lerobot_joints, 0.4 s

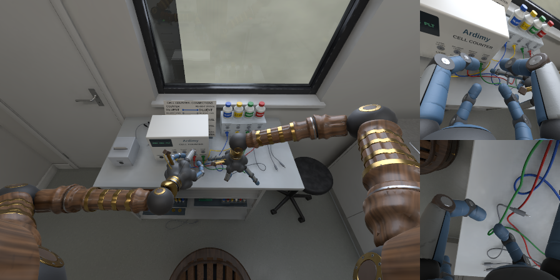R joints 35 82 -123 109 66 -62 112, 576 -121 909, 6 0 -100, 87 -49 5, 25, tips 0 -22 163, 146 0 158, 0 22 163, -146 0 157. L joints 63 62 -134 143 -21 -78 -113, 542 91 1083, 85 -23 -48, 37 -39 84, 56, tips 0 37 179, 38 0 178, 0 -38 179, -38 0 179. Torso joints 506. Base. Head 0 50. Camera 114 1 1746, 64 0 -77, 0 -100 0
{"right_j1.pos": 35.3, "right_j2.pos": 82.2, "right_j3.pos": -123.2, "right_j4.pos": 108.6, "right_j5.pos": 66.1, "right_j6.pos": -61.7, "right_j7.pos": 112.2, "right_grip.pos": 13, "right_thumb_x.pos": 0.0, "right_thumb_y.pos": -22.3, "right_thumb_z.pos": 162.7, "right_index_x.pos": 145.8, "right_index_y.pos": -0.1, "right_index_z.pos": 157.7, "right_middle_x.pos": 0.1, "right_middle_y.pos": 22.5, "right_middle_z.pos": 163.2, "right_ring_x.pos": -145.7, "right_ring_y.pos": 0.0, "right_ring_z.pos": 157.5, "left_j1.pos": 62.8, "left_j2.pos": 62.3, "left_j3.pos": -133.6, "left_j4.pos": 143.1, "left_j5.pos": -20.8, "left_j6.pos": -78.3, "left_j7.pos": -113.2, "left_grip.pos": 28, "left_thumb_x.pos": 0.0, "left_thumb_y.pos": 37.3, "left_thumb_z.pos": 178.9, "left_index_x.pos": 38.2, "left_index_y.pos": -0.3, "left_index_z.pos": 178.4, "left_middle_x.pos": -0.1, "left_middle_y.pos": -38.0, "left_middle_z.pos": 178.7, "left_ring_x.pos": -38.0, "left_ring_y.pos": 0.1, "left_ring_z.pos": 178.6, "t1.pos": 505.7, "forward.pos": 0.0, "left.pos": 0.0, "turn_left.pos": 0.0, "pan.pos": 0.1, "tilt.pos": 50.1}

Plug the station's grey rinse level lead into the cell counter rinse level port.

{"right_j1.pos": 36.6, "right_j2.pos": 81.4, "right_j3.pos": -119.7, "right_j4.pos": 109.6, "right_j5.pos": 63.2, "right_j6.pos": -65.4, "right_j7.pos": 129.3, "right_grip.pos": 13, "right_thumb_x.pos": 0.0, "right_thumb_y.pos": -22.4, "right_thumb_z.pos": 162.7, "right_index_x.pos": 146.2, "right_index_y.pos": -0.1, "right_index_z.pos": 157.3, "right_middle_x.pos": 0.1, "right_middle_y.pos": 22.8, "right_middle_z.pos": 163.1, "right_ring_x.pos": -146.1, "right_ring_y.pos": 0.0, "right_ring_z.pos": 157.1, "left_j1.pos": 62.8, "left_j2.pos": 62.3, "left_j3.pos": -133.6, "left_j4.pos": 143.1, "left_j5.pos": -20.8, "left_j6.pos": -78.3, "left_j7.pos": -113.2, "left_grip.pos": 29, "left_thumb_x.pos": 0.0, "left_thumb_y.pos": 37.4, "left_thumb_z.pos": 178.1, "left_index_x.pos": 38.4, "left_index_y.pos": -0.3, "left_index_z.pos": 178.4, "left_middle_x.pos": 0.2, "left_middle_y.pos": -37.8, "left_middle_z.pos": 178.8, "left_ring_x.pos": -37.8, "left_ring_y.pos": 0.1, "left_ring_z.pos": 178.6, "t1.pos": 505.8, "forward.pos": 0.0, "left.pos": 0.0, "turn_left.pos": 0.0, "pan.pos": 0.1, "tilt.pos": 50.1}
